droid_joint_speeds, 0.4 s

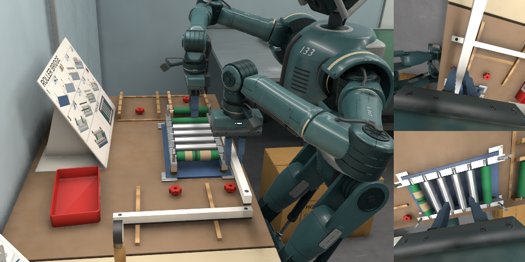R joints 106 19 -99 100 -75 84 -100, 414 -22 122, -1 -1 -100, -1 -100 1, 44. L joints 86 71 -72 125 -83 102 -35, 354 285 132, 0 -1 -100, 100 -1 0, 15. Torso joints 351. Base. Camera 557 1135 647, -12 -88 -45, -99 12 3

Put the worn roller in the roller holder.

[-0.05, -0.71, 0.01, -0.62, 0.05, -0.03, 0.09, 0.60, -0.07, 0.41, 0.05, -0.21, -0.04, 0.00, -0.63, 1.00, -0.002, 0.000, 0.000, 0.000]
